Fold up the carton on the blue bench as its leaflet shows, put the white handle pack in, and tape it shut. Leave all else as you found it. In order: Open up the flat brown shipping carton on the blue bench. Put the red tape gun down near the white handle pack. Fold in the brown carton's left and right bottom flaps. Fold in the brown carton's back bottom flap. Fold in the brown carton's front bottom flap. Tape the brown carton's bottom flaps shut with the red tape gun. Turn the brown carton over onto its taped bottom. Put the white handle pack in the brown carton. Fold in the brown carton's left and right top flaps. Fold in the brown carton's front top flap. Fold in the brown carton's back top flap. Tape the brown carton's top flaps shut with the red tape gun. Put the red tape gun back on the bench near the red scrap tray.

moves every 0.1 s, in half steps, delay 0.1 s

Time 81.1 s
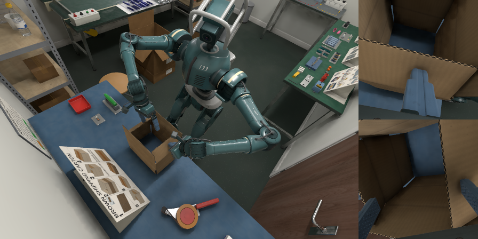C555 R486690373530591471435541564110e449636461 L510698352454577545570500572000e609650340

R520528481505500505500 L483522516503500505500
R519532483511500513500 L489526509507500506500
R517536484517500519500 L498528501508500509500
R515540485521500521500 L505530495508500509500
R512540489521500521500 L509532490508500509500
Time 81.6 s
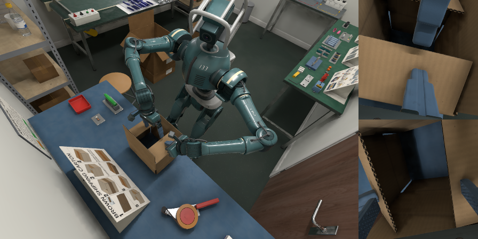C555 R490698368521596479432529567110e457636451 L506702355451573548570500572000e607653340

R509538492521500521500 L510528488509500507500
R508536494520500518500 L512524489509500507500
R505534495515500515500 L511522491505500504500
R503528497511500512500 L509520492503500503500
R498522499507500506500
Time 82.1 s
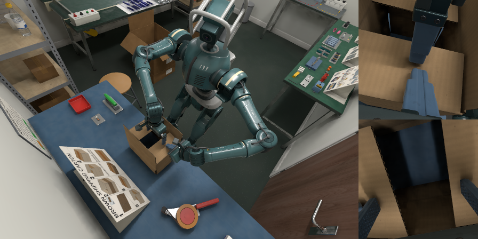C555 R493707367503600497428504570109e470638439 L508707354445565553570500572000e610656341

R500514500
R501508498500500500500
hold
L501506498501500498500
hold
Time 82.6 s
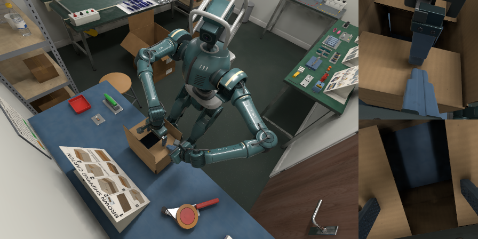C555 R492709366500600500428500570109e472640437 L508708353445564553570501572000e610657341

L504502495501500498540
L524484476503500503540
L538462453507500506540
L520448437508498509536
R500506500 L485448435508500509500
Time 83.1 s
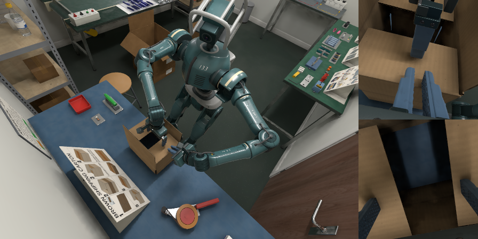C555 R492709366500600500428500570109e472640437 L513704348443561555570500572017e614657342

L455452437509500507500e443490482
L440456441509500507500
L435458444508500509500
L437466451508498509500
L447488481
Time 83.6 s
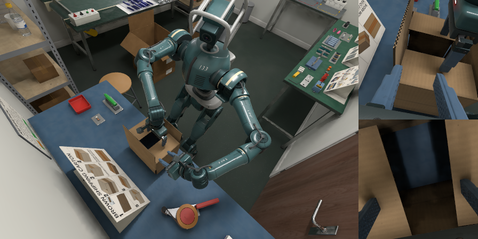C555 R492709366500600500428500570109e472640437 L502691332439553560570499572044e599655338

L461514512
L467526528500500500500
L469526529
L467526530
L471524527
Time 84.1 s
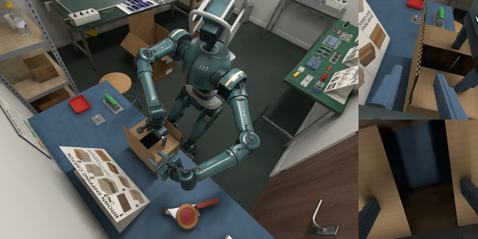C555 R492709366500600500428500570109e472640437 L491693334438550560569499572044e590658338

L482516518
hold
hold
L501500498500500500460
L501500498500500500460
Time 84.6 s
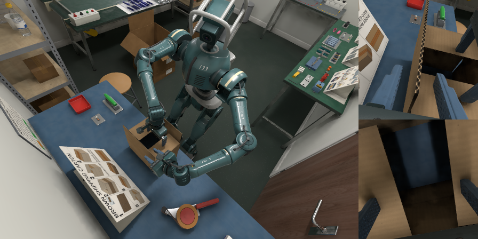C555 R492709366500600500428500570109e472640437 L487697338438550560569499572044e588659338

L500500500500500500460
L500500500500500500466
hold
hold
hold
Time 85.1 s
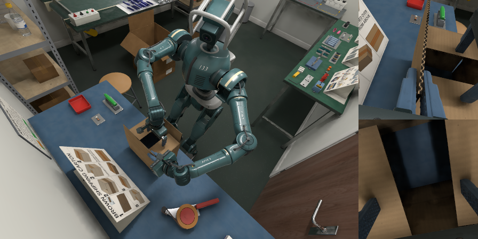C555 R492709366500600500428500570109e472640437 L487696338438550560569499572004e588659338

hold
hold
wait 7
L505502505489500509500
L509502511478500521500e543498502
L513504512474500526500e548498501
